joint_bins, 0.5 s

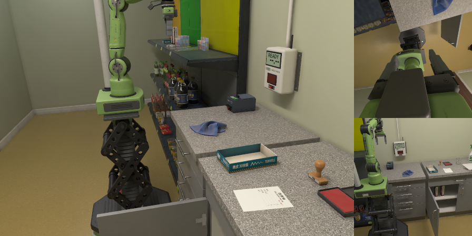R joints 13 -1 -2 84 -1 97 -11, 291 -75 1333, -1 0 -100, -7 -100 0, 82. Torso joints 295. Camera 42 -1533 1383, 17 93 -33, 98 -20 -4

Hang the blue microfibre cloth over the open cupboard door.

153 156 113 164 116 64 132 195 128
